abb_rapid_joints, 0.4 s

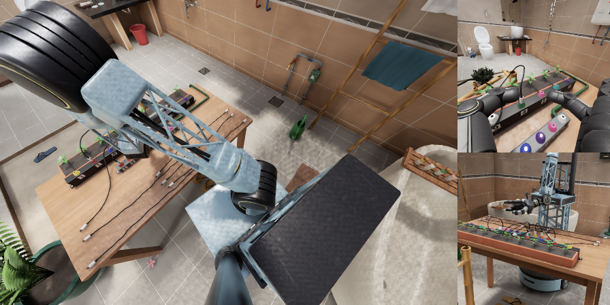R joints -40 40 -9 125 -118 64 -103, 743 156 197, 88 -42 -22, -42 -91 4, 48, tips 0 -37 158, 30 125 157, 0 35 160, -30 125 157. Torso joints 495. Base. Camera -8 163 829, 39 -30 -87, -61 -79 0
MoveAbsJ [-39.8,40.0,-9.5,125.0,-117.8,64.2,-103.1], vmax, fine, tool0;
g_MoveTo 48.4;
Set_thumb [0.0,-37.2,158.0];
Set_index [30.3,124.9,156.8];
Set_middle [0.0,34.5,160.0];
Set_ring [-30.3,124.6,157.0];
Set_torso [495.3];
Set_base [0.0,0.0,0.0];

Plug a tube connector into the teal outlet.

MoveAbsJ [-34.4,30.2,-10.9,124.5,-96.4,52.8,-123.5], vmax, fine, tool0;
g_MoveTo 48.2;
Set_thumb [0.0,-37.7,158.4];
Set_index [30.3,124.0,157.1];
Set_middle [0.0,34.4,159.9];
